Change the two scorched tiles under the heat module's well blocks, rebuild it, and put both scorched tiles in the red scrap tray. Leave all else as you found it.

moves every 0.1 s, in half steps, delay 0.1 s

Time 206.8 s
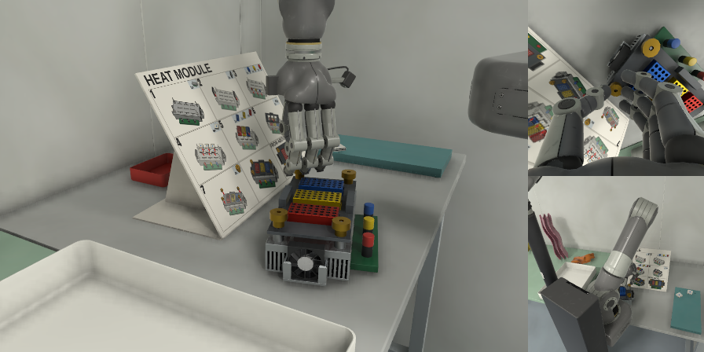C520 R515564441500600500552500414016t500479676i530517678m500519678r470517678e573415449

R498492501501502502500m500489497
R496488502501532502500t500505499
R496488502500562500500
R496494502500590500500t500499500m500495498
R498498501500606500500m500503501
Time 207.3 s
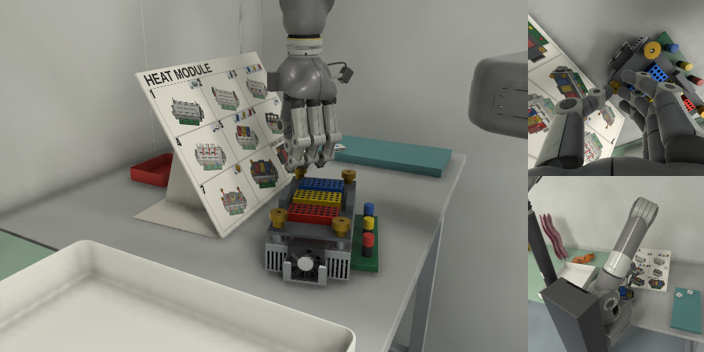C520 R515562441500600500527500404003t500483675i530517678m500509675r470517678e573413445

R500500500500610500500t500497500m500508502
R501498502501610502500t500498500m500508503
R500498500501608502500
R500500500500608500500
R500500500500610500500
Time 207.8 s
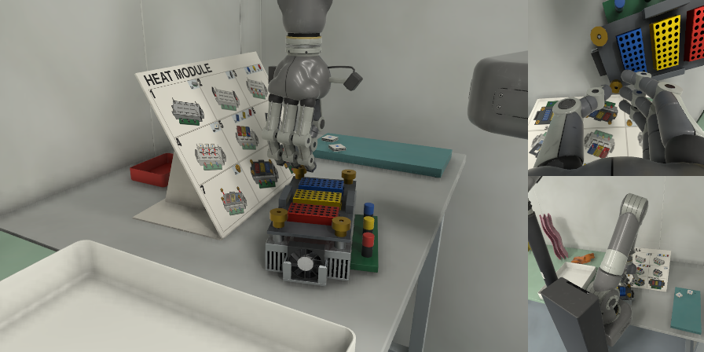C520 R515562441500600500430500428013t500480676i530517678m500517678r470517678e568409436

R500500500500610500500
R500498500500608500500e488494477
R500500500500608500500
R501500502500610500500
R500500500500610500500
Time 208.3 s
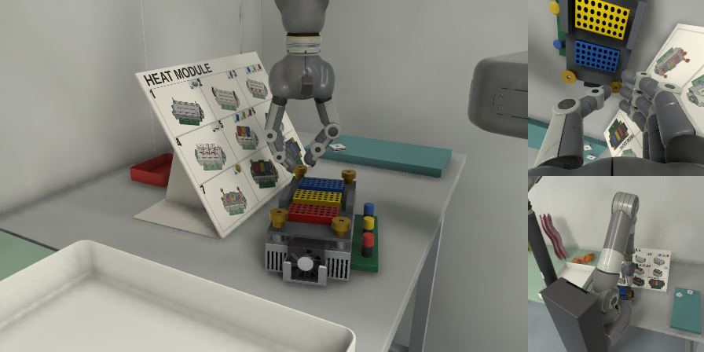C520 R515562441500600500403500525013t500480676i530517678m500517678r470517678e564408428

R499500498500608500500
R500500500500608500500
R500500500501608502500
R502500499501608502500
R502500499500608500500
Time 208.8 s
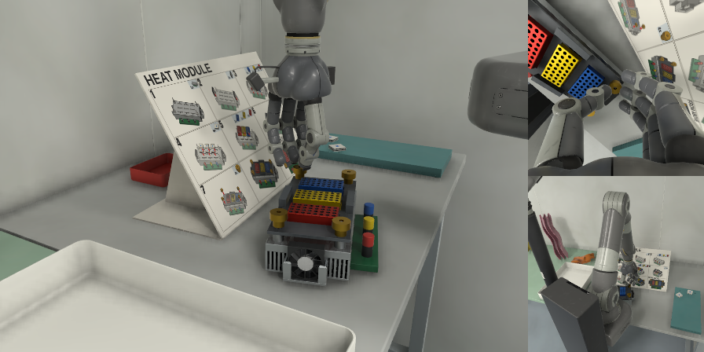C520 R515562441500600500473500596013t500480676i530517678m500517678r470517678e559407419

R500500500500610500500
R500500500500608500500
R500500500500608500500
R500500500500608500500
R500500500500608500500
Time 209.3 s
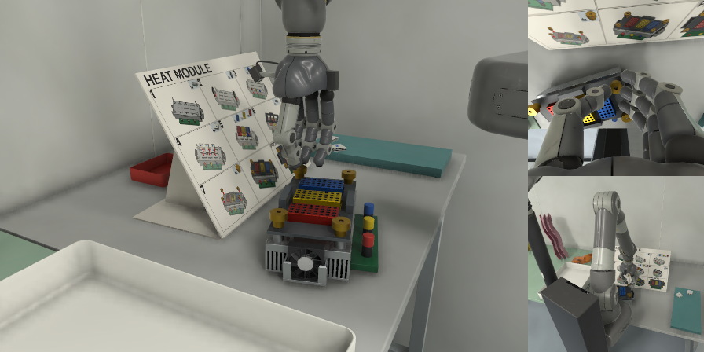C520 R515562441500600500571500571013t500480676i530517678m500517678r470517678e554407410

R500500500500608500500
R500500500500608500500
R500500500502608499500
R502500499500610500500e479510463
R500500500500610500500
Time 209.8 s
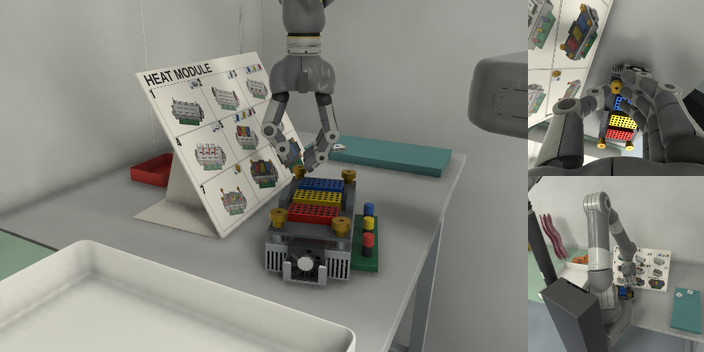C520 R515562441500600500597500474013t500480676i530517678m500517678r470517678e549409400

R501500502499608498500
R500500500500608500500
R499508498500580500500
R502518499500534500500
R501518502
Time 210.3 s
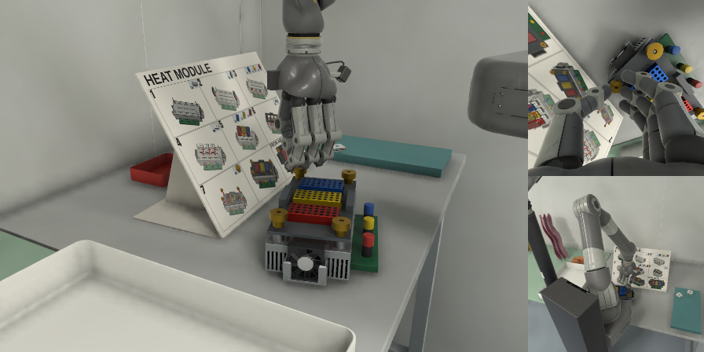C520 R515563441500600500541500409013t500480676i530517678m500517678r470517678e543414391

hold
hold
R501506502502450499500
R501506502502402499500m500501501
R501506502500386500500
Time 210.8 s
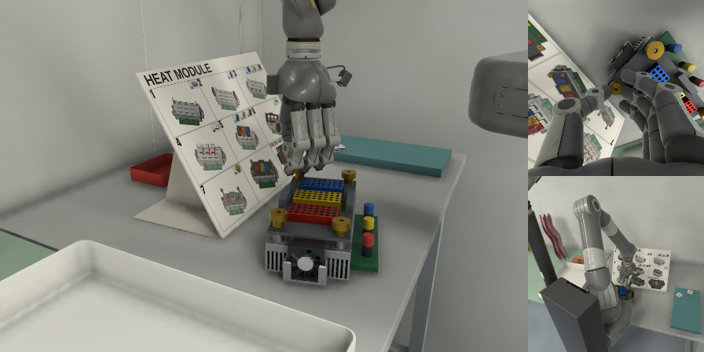C520 R515564441500600500562500421014t500480676i530517678m500517677r470517678e544412395

R501506502500384500500
R499506503500384500500t500500501
R499506503500384500500
R499506503500384500500
R499506503501382502500
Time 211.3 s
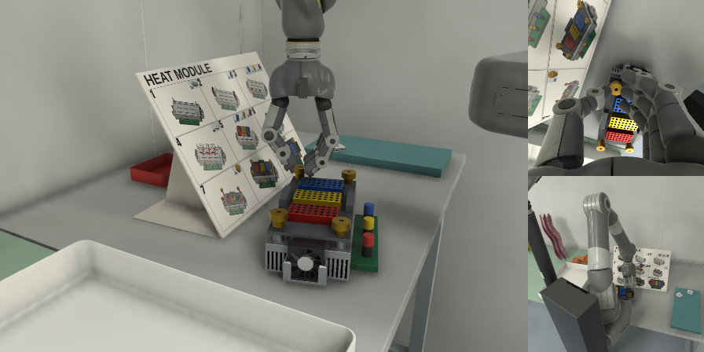C520 R515564441500600500599500517014t500480676i530517678m500518678r470517678e550409406

R499506503501384502500t500499500m500500501
R498506501500384500500m500499501
R500506500500384500500
R500504500500384500500m500497500
R500504500500384500500
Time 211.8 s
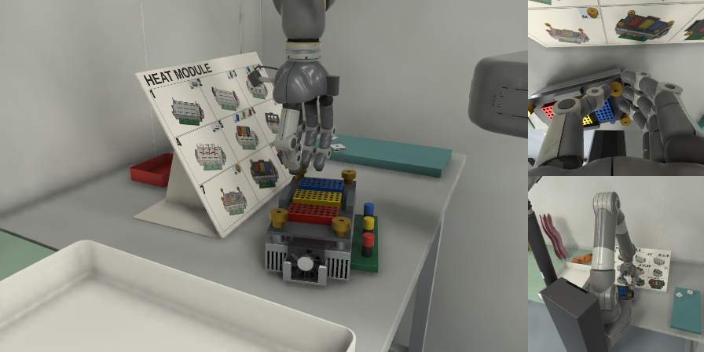C520 R515564441500600500531500595018t500480676i530517678m500520679r470517678e555408416

R500504500500384500500m500496499
R500504500500384500500t500501501m500495499
R500504500500384500500e521506546
R500504500500384500500m500495498
R501504502500384500500t500501500m500494498
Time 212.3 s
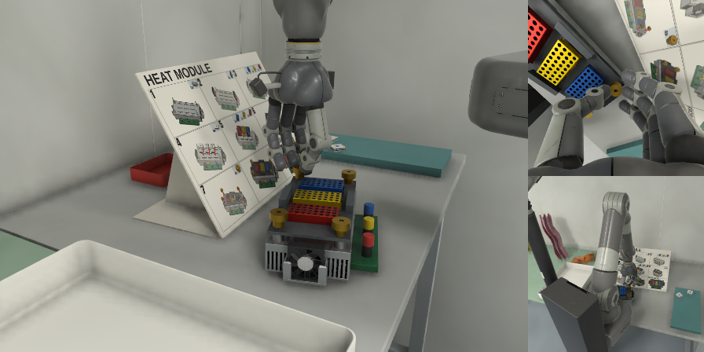C520 R515564441500600501431499572017t500479676i530517678m500520679r470517678e561408426

R501506502499384498500
R500506500499382498500m500494498
R499504503500382500500t500502500
R501504502500384500500m500493498
R500504500500384500500t500502499
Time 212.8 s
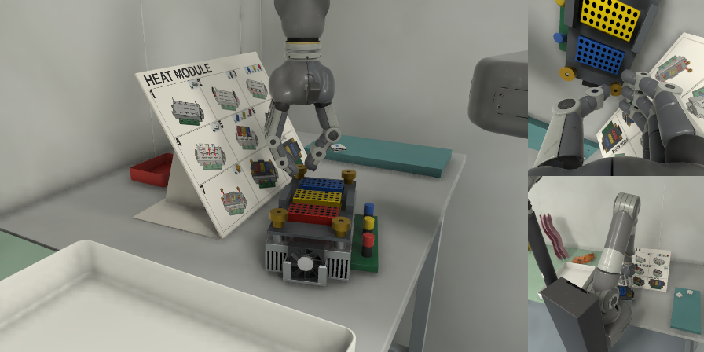C520 R515564441500600500404500472017t500479676i530517678m500519679r470517678e565410435

R499504503498384501500m500493497
R499504503498384501500t500503499m500492497
R499504503501384502500
R498504501501386502500
R498504501500390500500
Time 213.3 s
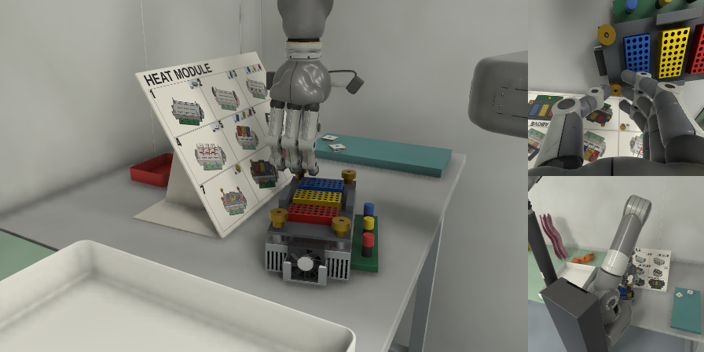C520 R515564441500600500480500402016t500479676i530517678m500519678r470517678e571413444

R498504501500390500500m500491497
R498504501500392500500
R498500501500426500500
R498496501t500504499
R498492501500510500500m500491497
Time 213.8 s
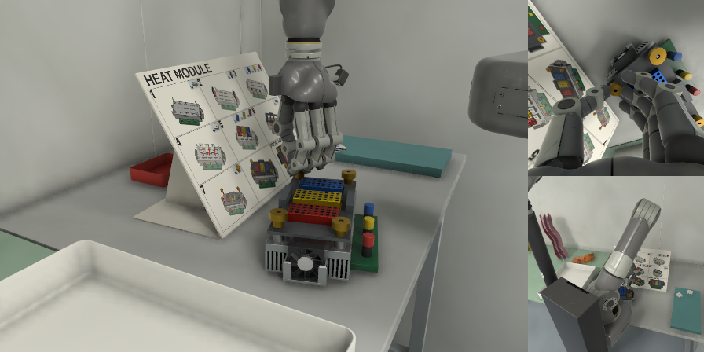C520 R515563441500600500558500419016t500479676i530517678m500519678r470517678e574416450

R498488501500538500500m500491497
R498490501501568502500
R498494501501594502500t500499500m500497499
R498498501500606500500t500498501m500505502
R498500501500610500500m500507502
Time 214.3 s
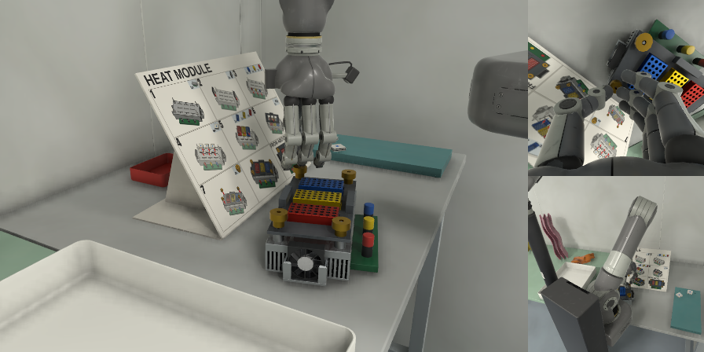C520 R515561441500600500503500400005t500482675i530517678m500510676r470517678e572412444

R501500502500610500500m500506502
R502500499500608500500t500499500
R502500499500610500500
R500500500500610500500
R500500500500608500500
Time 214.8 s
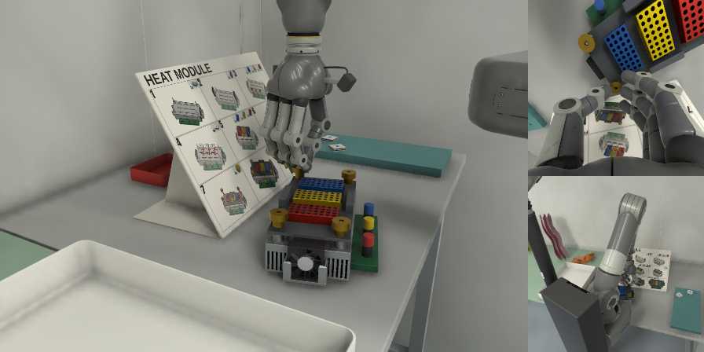C520 R515562441500600500414500448013t500481676i530517678m500517678r470517678e567409435

R500500500500608500500
R500500500500610500500
R500500500500610500500
R500498500501608502500
R500498500501608502500
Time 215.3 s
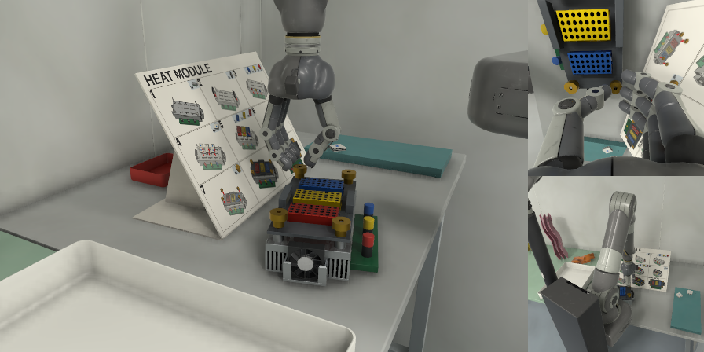C520 R515562441500600500413500549013t500480676i530517678m500517678r470517678e562407426

R502500499500608500500e487498475
R500502500500608500500
R500500500500610500500
R500500500500608500500
R500500500500608500500
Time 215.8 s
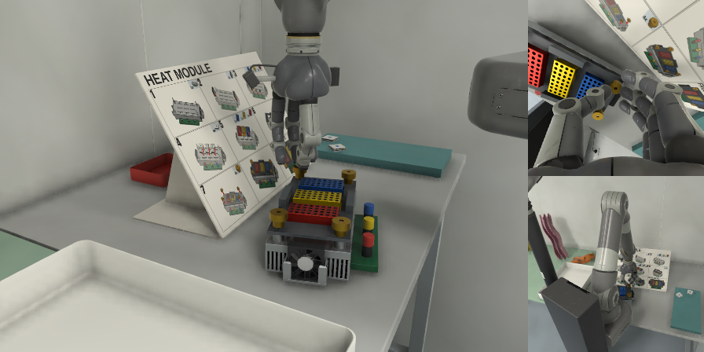C520 R515561441500600500498500600013t500480676i530517678m500517678r470517678e558407418

R500500500500608500500
R500500500500608500500
R502500499500610500500
R500500500500610500500
R500500500500608500500
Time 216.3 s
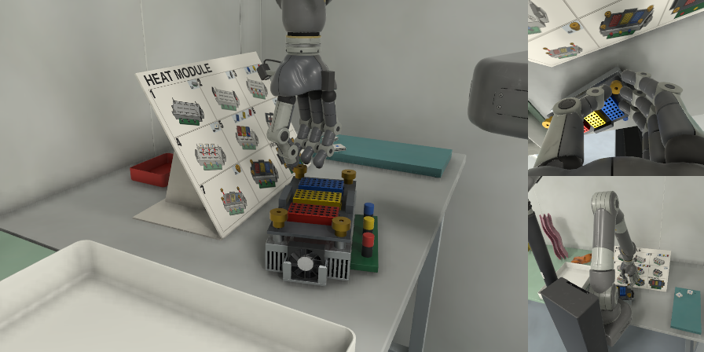C520 R515562441500600500586501551013t500480676i530517678m500517678r470517678e553407408

R500500500502608499500
R500500500502608499500e480508465
R500500500500608500500
R501500502500610500500
R500500500500610500500
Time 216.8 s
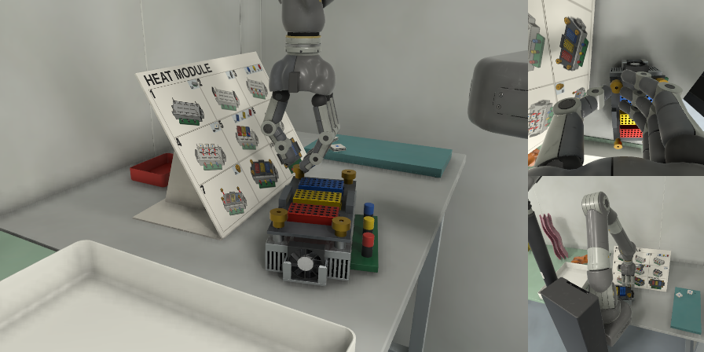C520 R515561442500600500587500451013t500480676i530517678m500517678r470517678e548410398

R499502498500606500500
R500508500500570500500
R501518502500526500500
R503516501
Rm500501501e491508496
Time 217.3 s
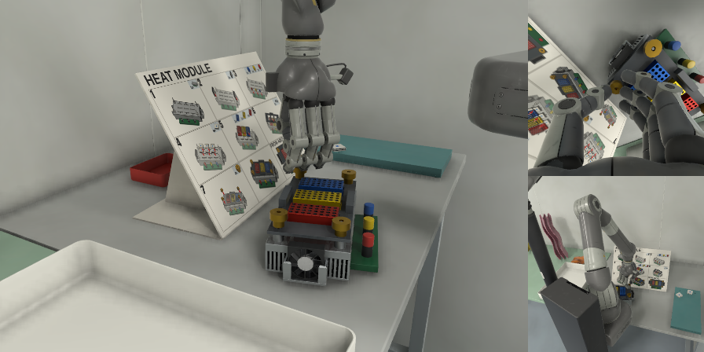C520 R515563441500600500540500409013t500480676i530517678m500517677r470517678e543413393

hold
Rm500502502
R501508502502496499500
R501508502502460499500m500503503
R501508502502414499500
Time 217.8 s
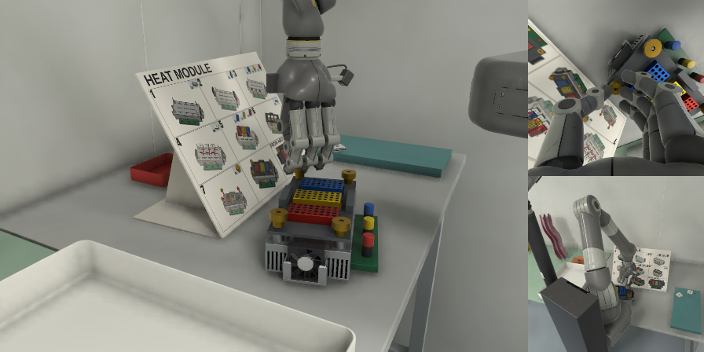C520 R515563441500600500544500410013t500480676i530517678m500516677r470517678e544413393

R502508504500390500500
R502508504500384500500m500503503
R499510503500384500500m500504503
R499510503501384502500m500504504
R499508503501384502500e521494550
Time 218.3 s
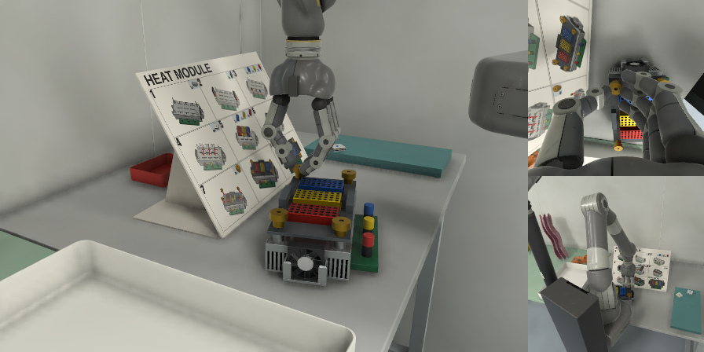C520 R515563441500600500600500491013t500480676i530517678m500517677r470517678e549409404

R499510503501384502500m500504504e520496548
R497510504501386502500m500505504e518498545
R496510502500386500500m500506504e516500546
R496510502500384500500e515502544
R496510502498384501500m500507503
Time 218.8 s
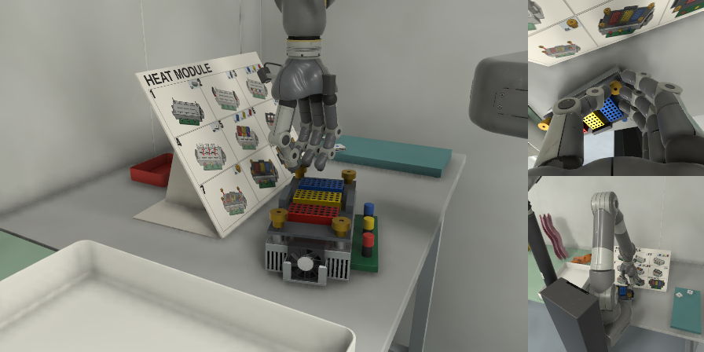C520 R516563441501600501556499583013t500480676i530517678m500517679r470517678e555408414

R500508500498384501500
R503504501498384501500m500500499
R503504501500386500500m500498499
R501504502500386500500m500497498
R501504502500384500500t500500501m500496498
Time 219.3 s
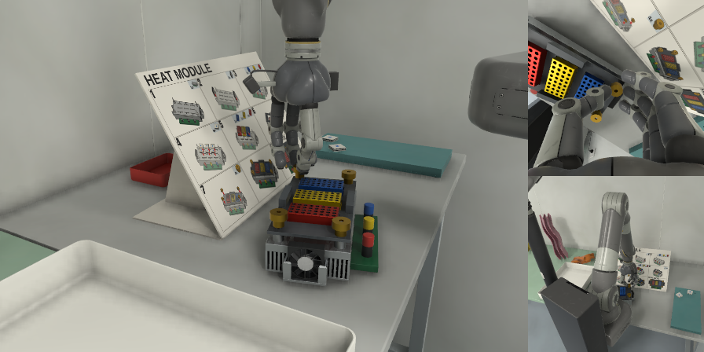C520 R515564441500600500454500589019t500480675i530517678m500522681r470517678e560408424

R501504502500384500500m500495498
R499504503500386500500m500494498
R499504503500384500500m500494497
R499504503500384500500t500500501m500493497
R499504503498384501500
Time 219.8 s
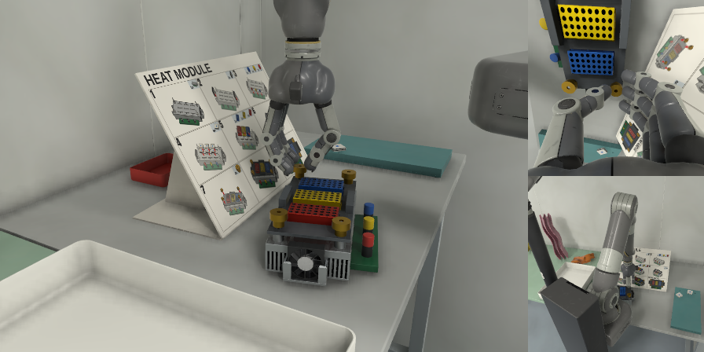C520 R515564441501600500400501501017t500480676i530517678m500521679r470517678e564409433

R498504501499384503500m500493497
R498506501501386502500m500493498
R498506501500386500500m500493498
R496504502500384500500m500493498
R496506502498386501500t500502500m500493498
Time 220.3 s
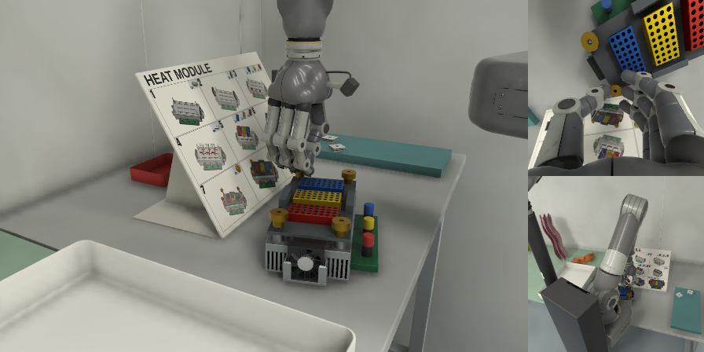C520 R515563441501600500451501413017t500479677i530517678m500519678r470517678e570412442

R498506501498390501500m500492498
R498502501499422503500t500502499
R497498499501466502500
R497494499t500503499
R498488501m500492497
